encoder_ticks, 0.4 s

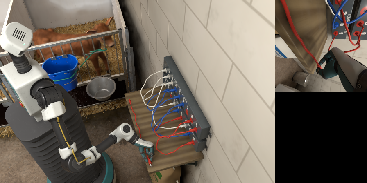R joints -22 41 103 -20 -74 33, 291 -567 35, -31 -65 -69, 91 -42 0, 3, tips 15 30 124, 17 53 125, 6 44 64, -10 41 57, -22 41 51. Torso joints 427. Base. Camera -142 -1088 1350, 40 54 -74, 76 -64 -5
1800,2513,3225,1820,1212,2425,3,15,30,124,17,53,125,6,44,64,-10,41,57,-22,41,51,427,0,0,2048

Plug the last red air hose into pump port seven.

1864,2581,3373,1900,1012,2348,0,17,47,118,19,37,118,6,45,62,-11,44,55,-21,41,51,427,0,0,2048
